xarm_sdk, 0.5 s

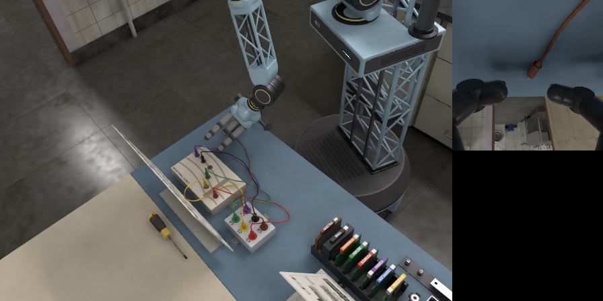R 577 60 36, 40 -40 -82, 83 54 14, 43, tips 0 -34 158, 30 122 159, 0 32 160, -30 125 157. Base. Camera 817 1086 1157, -12 -63 -77, -93 34 -13
arm.set_servo_cartesian([577.4, 60.2, 35.7, 170.0, 33.4, 117.3])
arm.set_gripper_position(239)
arm.move_thumb(0.0, -34.1, 157.6)
arm.move_index(30.3, 122.4, 159.1)
arm.move_middle(0.0, 32.0, 160.3)
arm.move_ring(-30.3, 124.7, 157.0)
base.move(0.0, 0.0, 0.0)

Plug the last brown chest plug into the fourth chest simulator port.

arm.set_servo_cartesian([579.3, 62.8, 10.5, 170.0, 33.4, 117.3])
arm.set_gripper_position(243)
arm.move_thumb(0.0, -34.5, 157.6)
arm.move_index(30.3, 125.7, 155.9)
arm.move_middle(0.0, 32.3, 160.4)
arm.move_ring(-30.3, 124.1, 157.1)
